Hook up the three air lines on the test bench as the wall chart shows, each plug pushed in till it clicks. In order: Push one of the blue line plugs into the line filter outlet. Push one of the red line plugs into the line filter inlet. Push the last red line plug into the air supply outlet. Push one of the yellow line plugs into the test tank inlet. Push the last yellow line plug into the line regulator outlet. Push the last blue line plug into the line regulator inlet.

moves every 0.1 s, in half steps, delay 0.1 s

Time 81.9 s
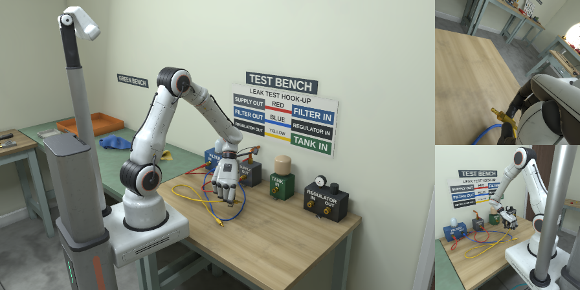C521 R512703586497600500487499401000t524552654i526582655m509564589r486561579l469560572e462567570

R551504525502462498500
R551504525500464498500
R551504525500464498500i503487493
R551504525500462498500
R551504525502462498500
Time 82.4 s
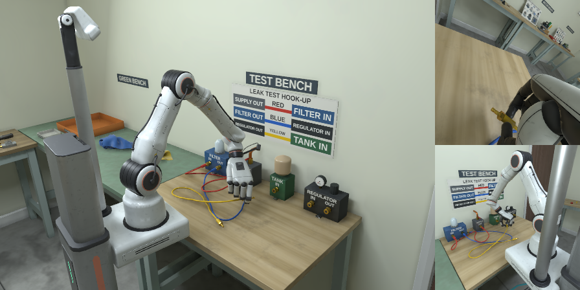C521 R527705594497600499522500403000t525552654i526582655m509564589r486561579l469560572e465570573

R549504527502464498500
R551506527500464498500
R549508527500464498500
R549510529502462498500
R543510527502464498500
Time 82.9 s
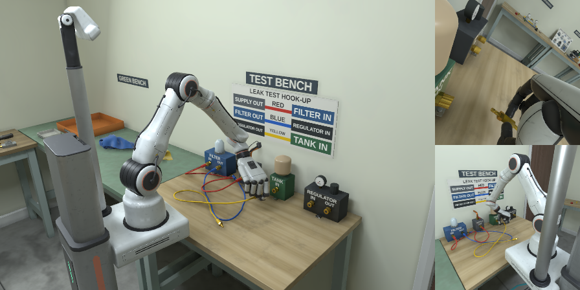C521 R540707601497600498552500414000t525552654i527582655m509564589r486561579l469560572e467572575

R535512525502470498500
R527512523502478498500
R526512521502488498500
R518508514502496498500
R508504504
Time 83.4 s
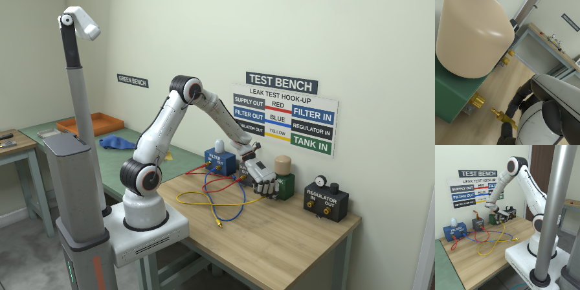C521 R550711609497600498571500429000t525552654i527582655m509564589r486561579l469560572e471576578

hold
R498498498
hold
hold
R500498498500498500500
hold
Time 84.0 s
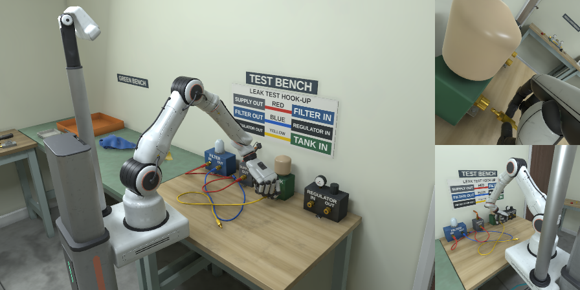C521 R550711609498600498571500429000t525552654i527582655m509564589r486561579l469560572e471576578

hold
hold
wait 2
R506496502496502504500
R510496508492502506500
R510498510494502506500
